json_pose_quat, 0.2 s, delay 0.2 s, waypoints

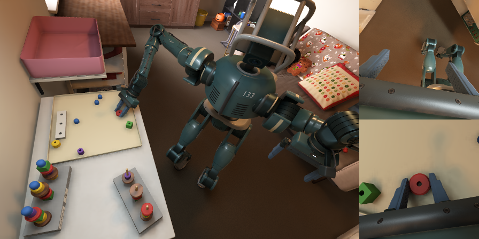R 346 -460 20, 63 -14 -77, -21 -98 0, 38. L 300 292 320, 0 0 -100, 0 -100 0, 110. Base. Camera 753 79 778, -60 -26 -76, -57 80 17
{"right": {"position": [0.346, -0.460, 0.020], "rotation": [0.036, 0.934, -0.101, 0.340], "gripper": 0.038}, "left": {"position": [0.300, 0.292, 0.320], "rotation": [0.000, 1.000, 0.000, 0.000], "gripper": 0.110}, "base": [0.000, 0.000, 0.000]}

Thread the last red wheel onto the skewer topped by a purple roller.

{"right": {"position": [0.346, -0.460, 0.040], "rotation": [0.036, 0.935, -0.101, 0.339], "gripper": 0.000}, "left": {"position": [0.299, 0.293, 0.320]}}
